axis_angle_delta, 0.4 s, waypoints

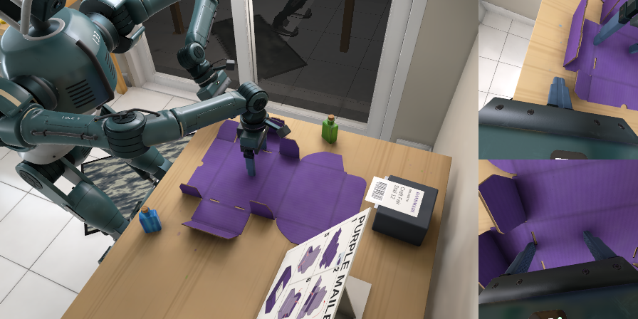R 548 46 16, 2 -3 -100, 7 -100 4, 94. L 420 175 33, 54 -7 -84, 0 -100 9, 0. Base. Camera 854 -636 852, -31 59 -74, 92 38 -9

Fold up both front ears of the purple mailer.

right position: -0.2 0.2 -1.3; rotation: -0.99 0.13 0.05 1.6; gripper: 9.6
left position: 0.4 -4.2 1.6; rotation: -1.00 0.02 -0.06 14.7
base: 0.0 0.0 0.0
